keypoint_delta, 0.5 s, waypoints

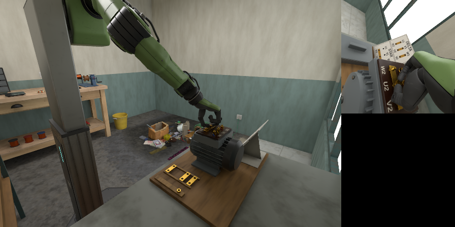R 174 280 626, 11 98 -19, 98 -8 16, 2, tips 18 34 106, 18 58 108, 7 44 71, -10 41 63. Base. Camera 469, 0 32 95, 100 1 0

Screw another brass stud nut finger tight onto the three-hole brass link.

R502498492498504527488504511t500504498i501493497m500500494r500501494 B500500500
